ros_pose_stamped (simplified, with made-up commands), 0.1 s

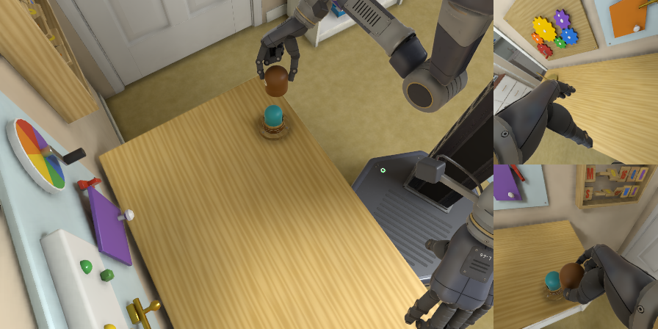R 179 -513 139, 47 28 -84, 50 -87 0, 35, tips 16 12 124, 14 80 125, 6 45 62, -10 43 56, -22 42 51. L 462 -47 289, 3 -7 -100, -97 -25 -1, 96, tips 15 12 123, 21 -106 124, 4 -106 125, -13 -107 122, -28 -104 102. Camera 659 -184 898, -30 -29 -91, -60 80 -6
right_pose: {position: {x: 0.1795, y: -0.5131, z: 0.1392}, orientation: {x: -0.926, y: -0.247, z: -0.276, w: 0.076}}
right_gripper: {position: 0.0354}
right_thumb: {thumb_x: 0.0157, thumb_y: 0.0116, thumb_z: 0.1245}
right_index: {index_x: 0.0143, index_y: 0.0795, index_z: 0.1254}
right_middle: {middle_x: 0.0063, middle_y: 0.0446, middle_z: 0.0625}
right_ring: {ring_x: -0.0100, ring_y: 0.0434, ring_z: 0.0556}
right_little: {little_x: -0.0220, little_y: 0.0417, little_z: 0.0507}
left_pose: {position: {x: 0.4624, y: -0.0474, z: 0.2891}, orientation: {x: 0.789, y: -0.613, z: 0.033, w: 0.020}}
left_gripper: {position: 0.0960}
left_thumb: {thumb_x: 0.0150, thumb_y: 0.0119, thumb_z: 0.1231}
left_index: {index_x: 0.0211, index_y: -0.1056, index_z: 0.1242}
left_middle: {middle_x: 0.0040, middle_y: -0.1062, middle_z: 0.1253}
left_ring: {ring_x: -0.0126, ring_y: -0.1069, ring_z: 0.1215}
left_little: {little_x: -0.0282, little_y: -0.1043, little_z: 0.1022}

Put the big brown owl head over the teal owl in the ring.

right_pose: {position: {x: 0.2013, y: -0.5018, z: 0.1404}, orientation: {x: -0.926, y: -0.248, z: -0.276, w: 0.075}}
right_gripper: {position: 0.0202}
right_thumb: {thumb_x: 0.0166, thumb_y: 0.0237, thumb_z: 0.1234}
right_index: {index_x: 0.0155, index_y: 0.0675, index_z: 0.1243}
right_middle: {middle_x: 0.0063, middle_y: 0.0446, middle_z: 0.0624}
right_ring: {ring_x: -0.0103, ring_y: 0.0428, ring_z: 0.0558}
right_little: {little_x: -0.0214, little_y: 0.0417, little_z: 0.0514}
left_pose: {position: {x: 0.4625, y: -0.0471, z: 0.2891}, orientation: {x: 0.789, y: -0.613, z: 0.034, w: 0.021}}
